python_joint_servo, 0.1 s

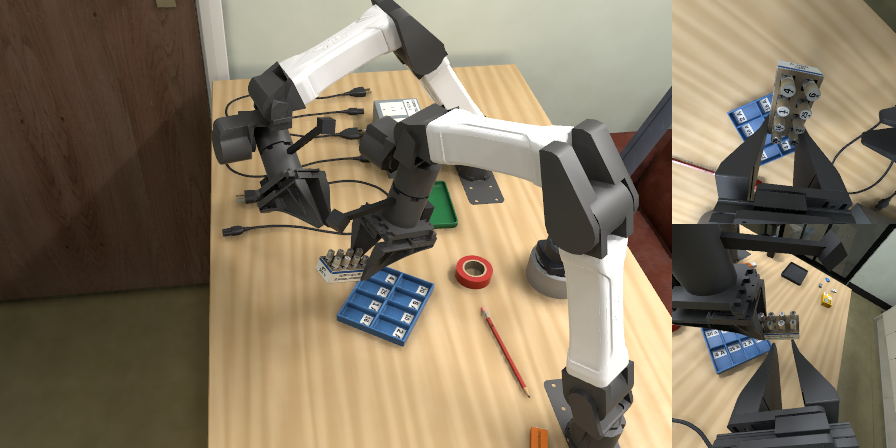R joints 18 35 77 65 29 64, 400 -16 162, -24 84 -49, 76 47 44, 20. L joints 55 19 90 66 105 -103, 350 33 105, 26 9 -96, 37 -93 2, 36. Camera 484 747 869, -10 -73 -68, -99 12 1
right.servo_j([0.308, 0.614, 1.336, 1.130, 0.511, 1.112])
right.gripper.move(0.020)
left.servo_j([0.965, 0.331, 1.577, 1.155, 1.838, -1.802])
left.gripper.move(0.036)

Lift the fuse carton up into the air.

right.servo_j([0.315, 0.620, 1.333, 1.134, 0.511, 1.113])
right.gripper.move(0.015)
left.gripper.move(0.026)
